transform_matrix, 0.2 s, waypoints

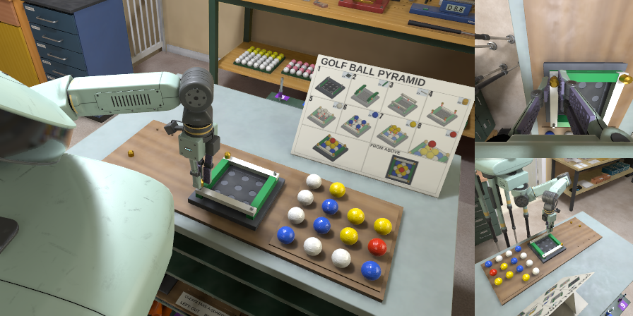R 575 -88 88, 0 0 -100, 97 -25 0, 15. Base. Camera -50 -296 703, 75 14 -64, 22 -98 4
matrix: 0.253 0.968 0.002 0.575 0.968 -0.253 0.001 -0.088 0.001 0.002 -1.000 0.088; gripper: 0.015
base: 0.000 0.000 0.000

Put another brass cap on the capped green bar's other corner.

matrix: 0.253 0.968 0.002 0.575 0.968 -0.253 0.001 -0.088 0.001 0.002 -1.000 0.080; gripper: 0.000
